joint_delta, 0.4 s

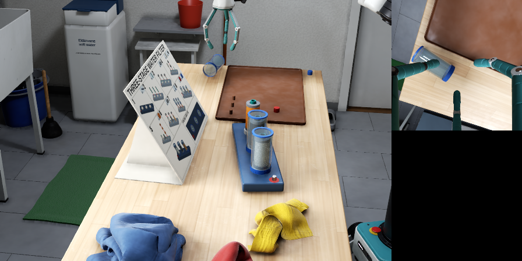R joints 126 70 -123 65 -79 91 107, 554 -571 954, 0 1 -100, 41 91 1, 75, tips 0 -44 199, 38 22 199, -38 22 199. Torso joints 281. Base. Camera 1021 1438 1642, -16 -88 -46, -98 18 0

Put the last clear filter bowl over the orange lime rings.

R430484509297518482355501t500500500i500500500m500500500 B500500500
